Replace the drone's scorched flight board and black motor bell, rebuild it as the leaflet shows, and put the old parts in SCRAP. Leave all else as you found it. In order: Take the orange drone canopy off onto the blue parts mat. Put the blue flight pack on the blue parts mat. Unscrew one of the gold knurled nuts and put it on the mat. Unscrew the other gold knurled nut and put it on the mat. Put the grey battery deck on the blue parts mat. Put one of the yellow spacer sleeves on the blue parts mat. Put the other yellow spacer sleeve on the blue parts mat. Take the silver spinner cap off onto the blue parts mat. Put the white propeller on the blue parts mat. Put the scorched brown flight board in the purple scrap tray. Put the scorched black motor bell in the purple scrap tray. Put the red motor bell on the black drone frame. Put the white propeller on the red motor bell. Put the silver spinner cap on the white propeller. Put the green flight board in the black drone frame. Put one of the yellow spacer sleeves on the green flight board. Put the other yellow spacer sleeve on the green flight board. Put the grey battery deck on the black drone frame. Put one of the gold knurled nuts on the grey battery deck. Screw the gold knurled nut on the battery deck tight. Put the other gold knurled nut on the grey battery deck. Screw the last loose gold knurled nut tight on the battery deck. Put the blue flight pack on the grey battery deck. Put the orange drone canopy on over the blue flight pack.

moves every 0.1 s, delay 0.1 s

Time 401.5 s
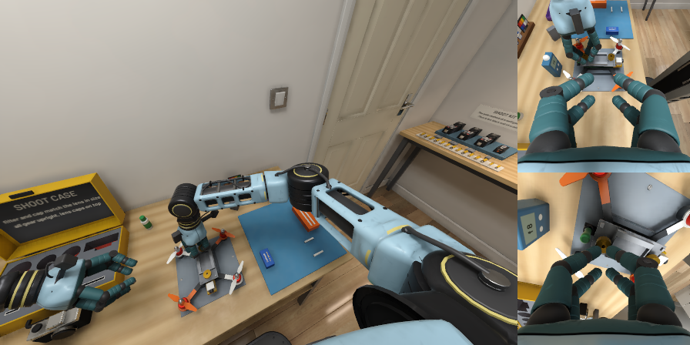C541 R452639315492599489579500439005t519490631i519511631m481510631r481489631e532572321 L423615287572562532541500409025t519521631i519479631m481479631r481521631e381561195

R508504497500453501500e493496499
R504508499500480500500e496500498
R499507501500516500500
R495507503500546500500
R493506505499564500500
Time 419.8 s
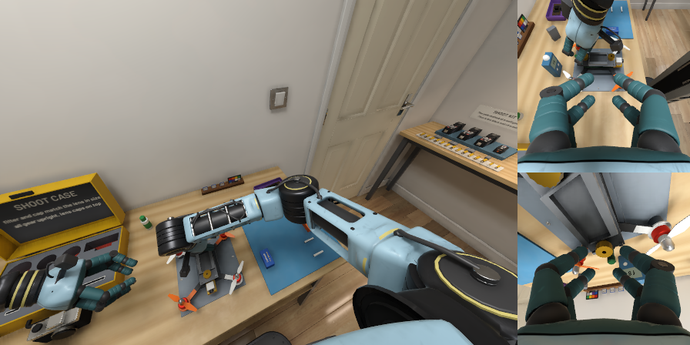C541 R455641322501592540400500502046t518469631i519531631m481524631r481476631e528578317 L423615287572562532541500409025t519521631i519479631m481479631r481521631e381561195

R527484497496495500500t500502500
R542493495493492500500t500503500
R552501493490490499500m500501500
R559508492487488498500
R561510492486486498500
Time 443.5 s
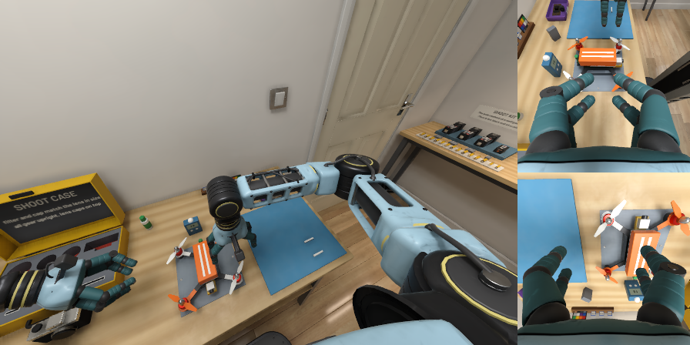C542 R486621309499600501409499459100t519442631i519558631m481558631r481442631e562568326 L423615287572562532541500409025t519521631i519479631m481479631r481521631e381561195

R532493500
R521501500
R511503499
R505502500
hold
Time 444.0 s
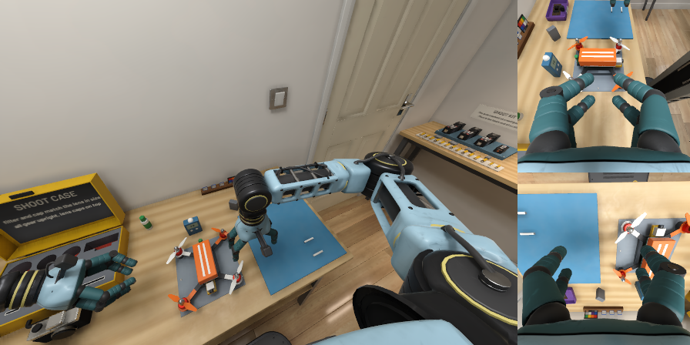C541 R499618309499600500409499459100t519442631i519558631m481558631r481442631e574566324 L423615287572562532541500409025t519521631i519479631m481479631r481521631e381562195

hold
hold
R501500499
hold
hold
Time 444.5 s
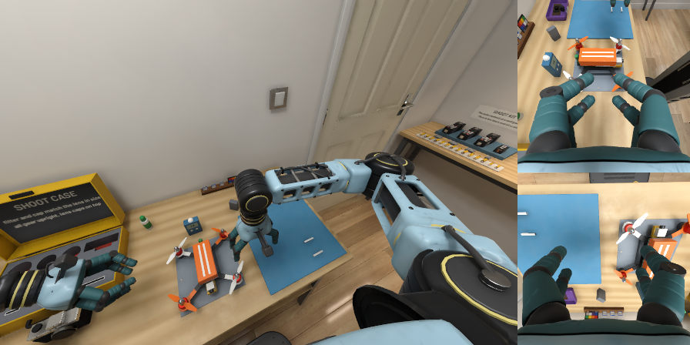C541 R499618310500600500409500459100t519442631i519558631m481558631r481442631e575566324 L423615287572562532541500409025t519521631i519479631m481479631r481521631e381562195

hold
hold
hold
hold
hold
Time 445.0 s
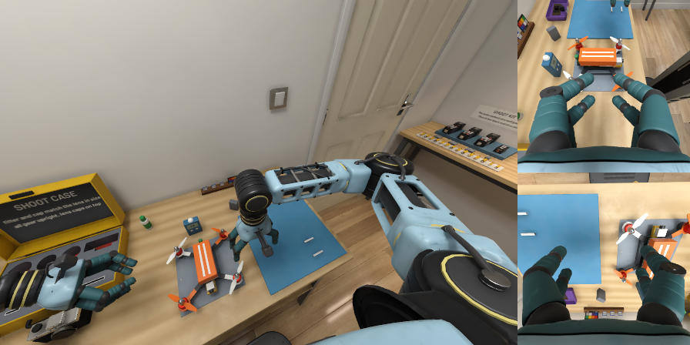C541 R499618309500600500409500459100t519442631i519558631m481558631r481442631e574566324 L423615287572562532541500409025t519521631i519479631m481479631r481521631e381562195

done
